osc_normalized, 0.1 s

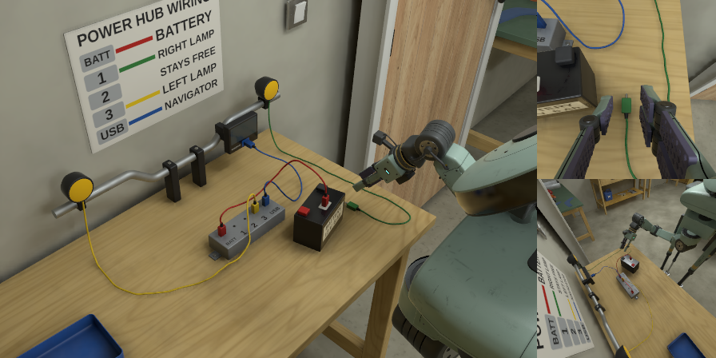R 589 -304 951, 62 4 -78, 7 -100 0, 32. Camera 19 647 1823, 54 -57 -62, -72 -69 0

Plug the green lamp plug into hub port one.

[-0.001, 0.001, -0.056, 0.000, 0.000, 0.000, 0.47]
